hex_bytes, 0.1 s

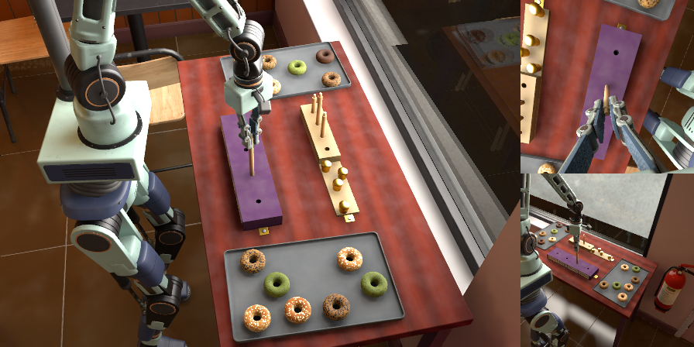R -34 940 904, 0 100 -1, -76 -1 -65, 11. Base. Camera 1113, -1 76 64, 100 1 0

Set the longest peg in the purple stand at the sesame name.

8007FE831800800800FFF800800800
